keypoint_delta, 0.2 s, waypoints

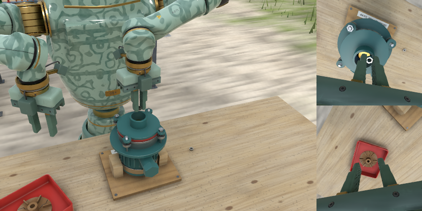R -269 480 553, -1 100 0, 97 1 -26, 36. L -37 481 667, 1 100 0, 86 -1 51, 12. Base. Camera 720, 2 58 81, 100 -4 0

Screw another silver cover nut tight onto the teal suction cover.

R500500500500500500500500500 L481501450484499496515499496 B500500500
